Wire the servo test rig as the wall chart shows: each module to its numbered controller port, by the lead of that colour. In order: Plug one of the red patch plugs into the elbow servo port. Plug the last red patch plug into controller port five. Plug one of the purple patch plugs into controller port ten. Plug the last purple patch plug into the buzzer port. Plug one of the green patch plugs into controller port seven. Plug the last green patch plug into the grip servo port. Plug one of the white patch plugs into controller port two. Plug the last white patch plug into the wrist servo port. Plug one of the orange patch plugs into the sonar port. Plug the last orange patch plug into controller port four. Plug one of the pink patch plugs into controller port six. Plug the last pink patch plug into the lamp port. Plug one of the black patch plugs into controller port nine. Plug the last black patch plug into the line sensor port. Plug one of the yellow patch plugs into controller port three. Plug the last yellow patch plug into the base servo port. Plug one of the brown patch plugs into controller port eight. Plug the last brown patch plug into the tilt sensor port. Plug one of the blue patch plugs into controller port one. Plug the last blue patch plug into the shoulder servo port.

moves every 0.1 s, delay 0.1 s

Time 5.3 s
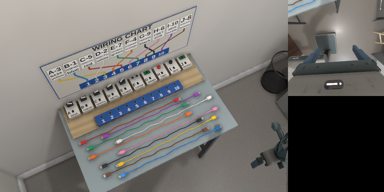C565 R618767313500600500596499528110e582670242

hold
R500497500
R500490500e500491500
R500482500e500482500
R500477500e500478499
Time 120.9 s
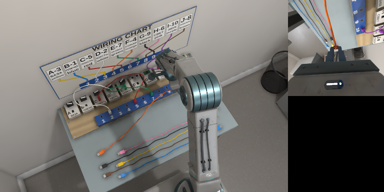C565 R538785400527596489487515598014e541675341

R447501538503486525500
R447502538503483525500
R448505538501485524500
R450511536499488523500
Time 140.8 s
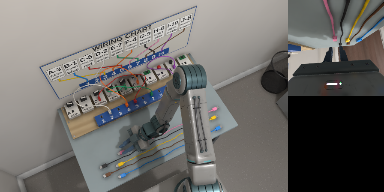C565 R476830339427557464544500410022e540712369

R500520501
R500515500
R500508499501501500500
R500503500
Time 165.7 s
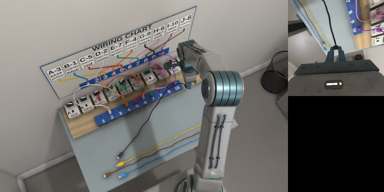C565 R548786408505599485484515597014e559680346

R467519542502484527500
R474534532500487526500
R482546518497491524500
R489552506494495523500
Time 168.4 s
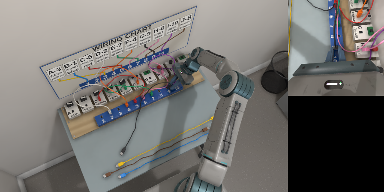C565 R536825422448582475456500590014e583724368

hold
R500500500
R497500502
R494500504501499499500
R492500506
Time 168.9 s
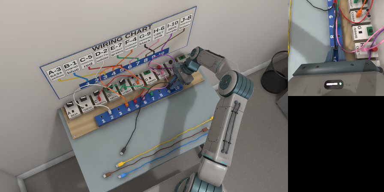C565 R535825422449582475456500590014e582724369

R493500507
R494500506
R496500503
R500499500
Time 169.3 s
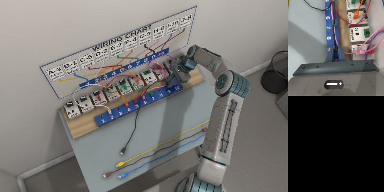C565 R533825425449582475455500589014e580726370

R503500498
hold
R501501499
R500503500
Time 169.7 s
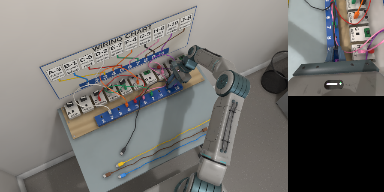C565 R533826424449582475455500589014e581725369

R500504500
hold
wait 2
R500506500
R500510500
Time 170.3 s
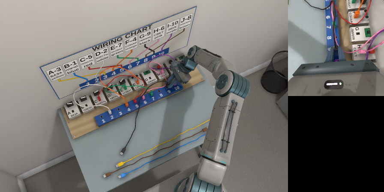C565 R533826424449582475455500589014e581726370

R500513500
R500514500
R500513500
hold
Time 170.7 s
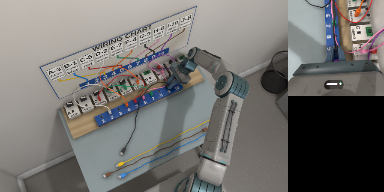C565 R533829424448582475455499589014e581729370

hold
R500504500
R500499500
R500498500
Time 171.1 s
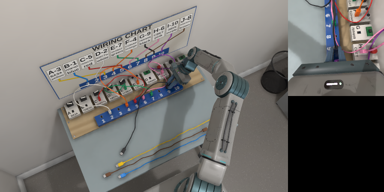C565 R533829424449582475455500589014e581728370

hold
hold
R500500500
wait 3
R500500500500500500510
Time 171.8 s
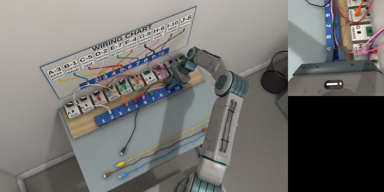C565 R533829424449582475455500589014e580728370

R500500500500500500508
hold
hold
R502497500
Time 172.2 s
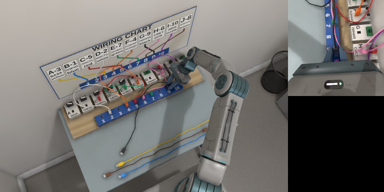C565 R533829424449582475455500589022e580728370

R506490502
R512481504
R518472506
R520462507498503498500
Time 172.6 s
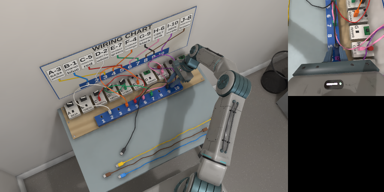C565 R538821426449582475455500589022e582724368

R518450506492511493500
R511443499486518488500
R496445485483522485500
R481456471482523483500
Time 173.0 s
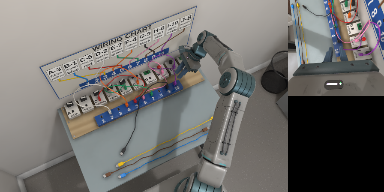C565 R542799425456585472479521596022e578708363

R469473458481524482500
R463489450481524483500
R461497447481524483500
R460499446481524483500
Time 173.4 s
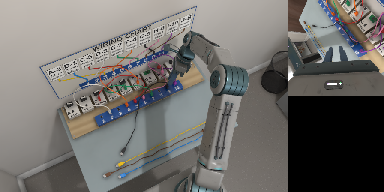C565 R527792405466586462521546586022e564691356

R460499445481524483500
R460499446481524483500
R460499446481524482500
R459499446481524482500
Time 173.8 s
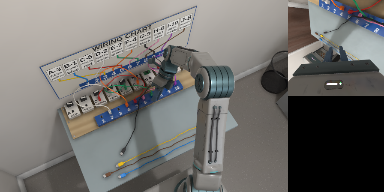C565 R510791381471582450561556556022e550683350

R459498447481524483500
R459499447481524483500
R459504448481525483500
R461513451482525483500
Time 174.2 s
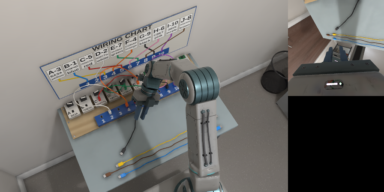C565 R492792359471573439587546514022e538681346

R466528457482524483500
R473542466481524483500
R481554478481525483500
R489557487483524484500
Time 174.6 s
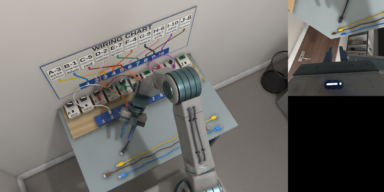C565 R480808344465563431594520471022e528693354

R494551493485521486500
R497541496489515490500
R498530499495508495500
R500520500
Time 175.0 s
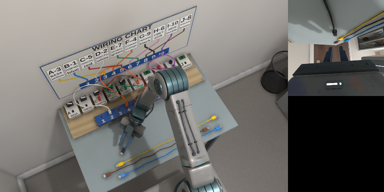C565 R478827341458557429586499449022e524709364

R500509501
hold
R500500500
hold
hold
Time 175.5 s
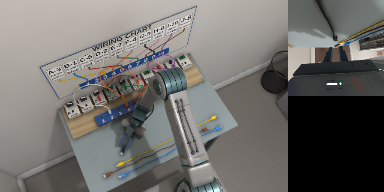C565 R478829342458558430586500448022e524711365

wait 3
R500510499500499500500
R500519499500497500500
R500520500499496500500
R500516500500497500500
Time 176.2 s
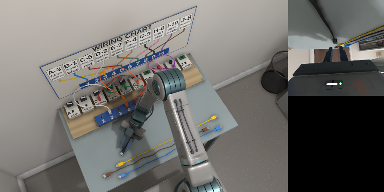C565 R478834341460557429587500451022e522717367

hold
R500502500
R500500500
hold
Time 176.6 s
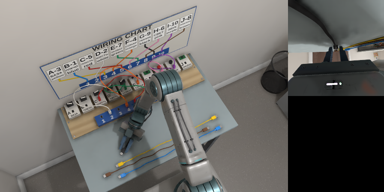C565 R478837341461558428588500453022e521719367

R500500500500500500478
hold
hold
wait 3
R500489500
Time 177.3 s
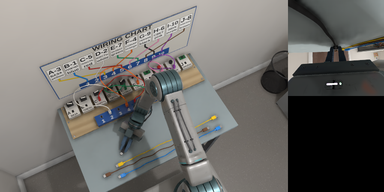C565 R478837341461558428588500453014e521719367

R500477500
R501467502504501496500
R502460504508503492500
R502453505510504490500
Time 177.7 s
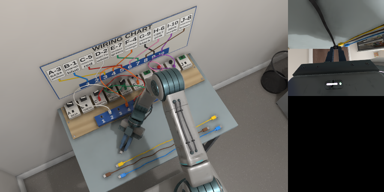C565 R478827342463562431587498451014e521704360

R503448507511505489500
R504446510512505488500
R505447512512505487500
R507450519512505488500
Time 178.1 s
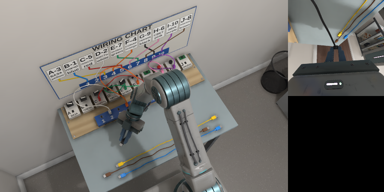C565 R479804346470578446582493444014e522679338

R509455528512505488500
R513465540512505488500
R516476549512505487500
R518489555512505487500
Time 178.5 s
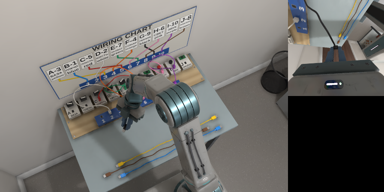C565 R484787359481591463576490436014e523670326

R519497558513505488500
R520501558513505488500
R520501558513505488500
R520502559513505487500
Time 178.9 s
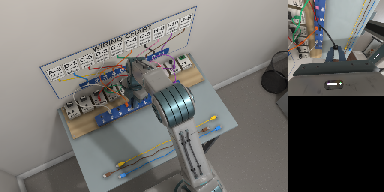C565 R493785383497598481569489428014e519674330

R520502559513505487500
R520502558513504488500
R520503558513504488500
R520507558513505487500
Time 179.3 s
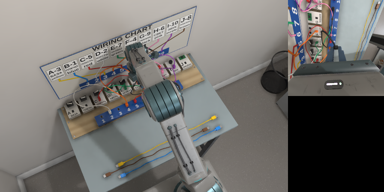C565 R501785408514599499561491421014e512683337

R518514556513505487500
R514527547513505488500
R510540537513505488500
R505550524513505487500
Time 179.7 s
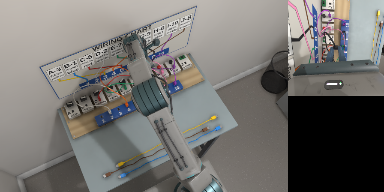C565 R508792430532594515553495415014e502699346

R501554513512504488500
R501551507511503489500
R502545504509503491500
R501536502505502495500
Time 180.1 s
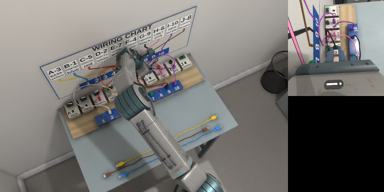C565 R509813436549583527547501412014e489719347

R500526500502501498500
R501513499
hold
hold
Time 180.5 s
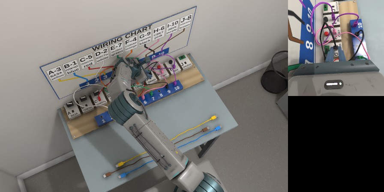C565 R509822436552581529545503411014e487724347

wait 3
R500500500
hold
hold
R499503502500500501500
R499505503499500503500
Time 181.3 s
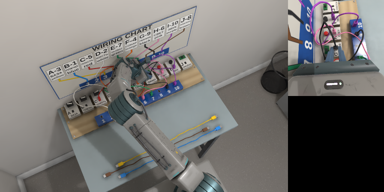C565 R509823436551581529545503411014e487725348

R500506502
R500506501
R499506500
R499506500
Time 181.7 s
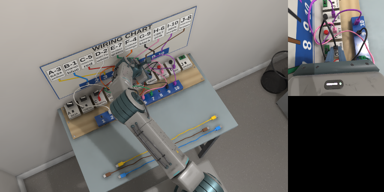C565 R509825437549582528545503411014e488726349

R500506500
R500507500
R500509500
R500511500
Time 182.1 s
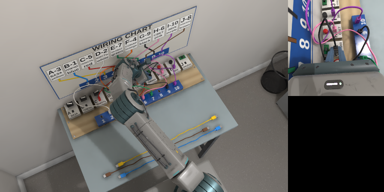C565 R509828437550582528545503411014e488728350

R500512501
R500513501
R500512501
hold
